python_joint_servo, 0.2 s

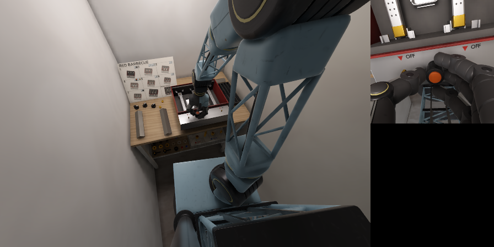R joints -28 12 -22 135 8 34 95, 492 55 144, 0 0 -100, -9 -100 0, 25, tips 0 -21 175, 30 11 175, 0 27 179, -30 11 175. Torso joints 497. Base. Camera 9 195 795, 53 -7 -84, -13 -99 0
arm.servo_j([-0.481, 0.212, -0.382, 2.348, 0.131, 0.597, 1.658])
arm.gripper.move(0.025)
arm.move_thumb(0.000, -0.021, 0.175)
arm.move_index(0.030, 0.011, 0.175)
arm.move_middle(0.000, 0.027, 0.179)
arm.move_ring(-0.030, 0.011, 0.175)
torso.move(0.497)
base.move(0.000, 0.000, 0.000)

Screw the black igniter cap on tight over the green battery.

arm.servo_j([-0.541, 0.220, -0.456, 2.345, 0.175, 0.600, 2.020])
arm.gripper.move(0.010)
arm.move_thumb(0.000, -0.008, 0.170)
arm.move_middle(0.000, 0.008, 0.173)
